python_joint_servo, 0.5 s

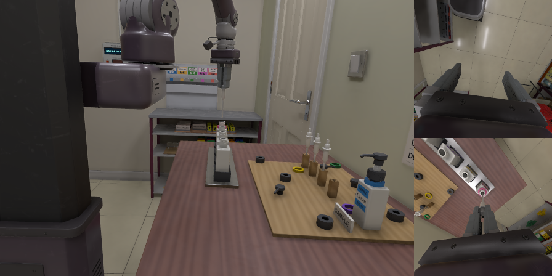R joints 30 16 29 93 0 41 6, 403 -385 266, 2 -1 -100, 58 81 0, 12. L joints 9 28 3 109 0 40 -9, 442 246 273, 0 0 -100, 0 100 0, 94. Torso joints 841. Base. Camera -554 -312 310, 97 -2 -25, -1 -100 4
right.servo_j([0.522, 0.276, 0.503, 1.622, 0.004, 0.714, 0.096])
right.gripper.move(0.012)
left.servo_j([0.150, 0.483, 0.059, 1.908, 0.000, 0.692, -0.150])
left.gripper.move(0.094)
torso.move(0.841)
base.move(0.000, 0.000, 0.000)

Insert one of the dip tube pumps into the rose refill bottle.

right.servo_j([0.524, 0.382, 0.574, 1.598, 0.004, 0.562, 0.094])
right.gripper.move(0.008)
left.servo_j([0.149, 0.484, 0.058, 1.907, 0.001, 0.693, -0.150])
